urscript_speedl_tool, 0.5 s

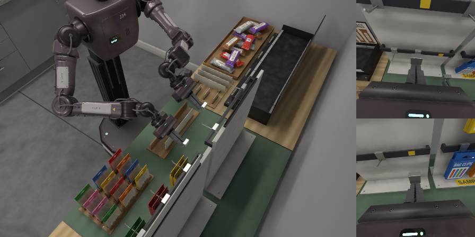R 8 982 583, 72 50 -48, -55 0 -83, 3. L 87 865 696, 67 60 -44, -55 1 -83, 3. Base. Camera 1153, 0 81 59, 100 0 0

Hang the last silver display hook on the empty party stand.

speedl(in_tool([0.134, -0.013, 0.111, 0.00, -0.02, 0.00]), a=5) # right
rq_move(255) # right
speedl(in_tool([0.241, 0.018, 0.017, 0.00, 0.00, 0.00]), a=5) # left
rq_move(255) # left
set_base([0.000, 0.000, 0.000])
